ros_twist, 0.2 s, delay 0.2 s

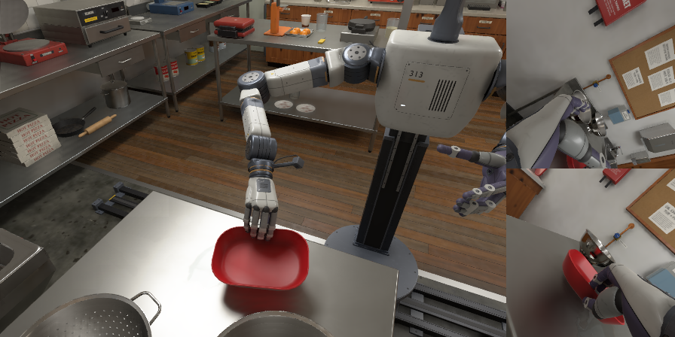R 644 -308 74, 41 6 -91, 79 48 39, 0, tips 16 40 124, 22 55 125, 3 51 125, -13 48 122, -28 49 109. L 573 34 319, 37 -92 11, -92 -35 20, 96, tips 15 12 123, 21 -106 124, 4 -106 125, -13 -107 122, -28 -104 102. Camera 1129 -113 668, -73 -33 -60, -41 91 -2

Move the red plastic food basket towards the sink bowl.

right_twist: {linear: {x: 0.000, y: -0.108, z: 0.010}, angular: {x: 0.01, y: -0.09, z: -0.26}}
right_gripper: {position: 0.000}
right_thumb: {thumb_x: 0.000, thumb_y: 0.000, thumb_z: 0.000}
right_index: {index_x: 0.000, index_y: 0.000, index_z: 0.000}
right_middle: {middle_x: 0.000, middle_y: 0.000, middle_z: 0.000}
right_ring: {ring_x: 0.000, ring_y: 0.000, ring_z: 0.000}
right_little: {little_x: 0.000, little_y: 0.000, little_z: 0.000}
left_twist: {linear: {x: 0.000, y: 0.000, z: 0.000}, angular: {x: 0.00, y: 0.00, z: 0.00}}
left_gripper: {position: 0.096}
left_thumb: {thumb_x: 0.000, thumb_y: 0.000, thumb_z: 0.000}
left_index: {index_x: 0.000, index_y: 0.000, index_z: 0.000}
left_middle: {middle_x: 0.000, middle_y: 0.000, middle_z: 0.000}
left_ring: {ring_x: 0.000, ring_y: 0.000, ring_z: 0.000}
left_little: {little_x: 0.000, little_y: 0.000, little_z: 0.000}
